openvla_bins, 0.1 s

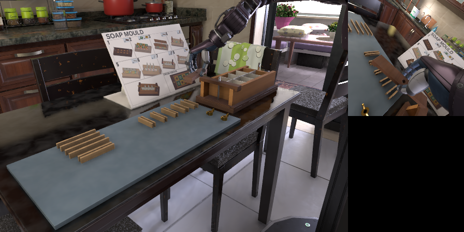R 74 -150 928, -12 92 37, -94 -22 25, 22, tips 13 19 105, 18 53 106, 3 53 105, -11 52 103, -23 49 92. Base. Camera 1166, -1 -91 -42

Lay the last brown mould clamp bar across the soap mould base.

142 120 138 128 123 128 24 128 128 128 128 128 128 128 128 128 128 128 128 128 128 128 128 128 128
